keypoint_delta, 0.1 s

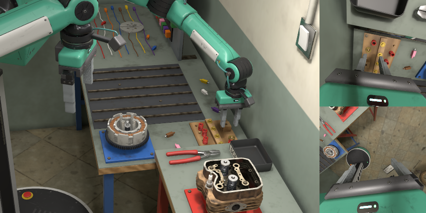R -141 636 978, 0 100 0, -20 0 -98, 110. L 296 1057 1478, -1 100 0, -97 -1 -22, 36. Base. Camera 1138, 3 56 83, 100 -5 0

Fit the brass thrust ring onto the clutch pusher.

R500500500 L514516501503500501503499501 B500500500
